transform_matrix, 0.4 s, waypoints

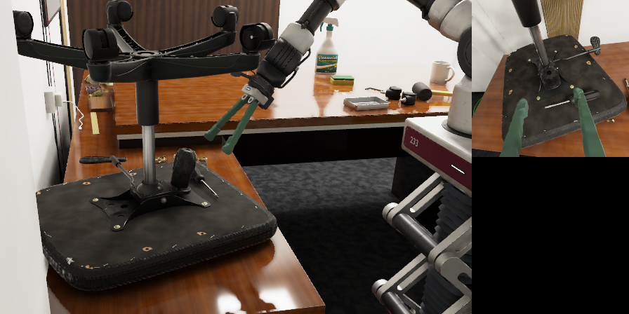R 584 -232 854, 64 16 -76, 21 -98 -3, 96. Camera 825 930 1292, -22 -90 -37, -97 23 3
matrix: 0.744 0.206 0.636 0.584 0.135 -0.978 0.159 -0.232 0.654 -0.033 -0.755 0.854; gripper: 0.096

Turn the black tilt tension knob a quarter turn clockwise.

matrix: 0.643 0.413 0.645 0.628 0.313 -0.910 0.270 -0.237 0.699 0.028 -0.715 0.831
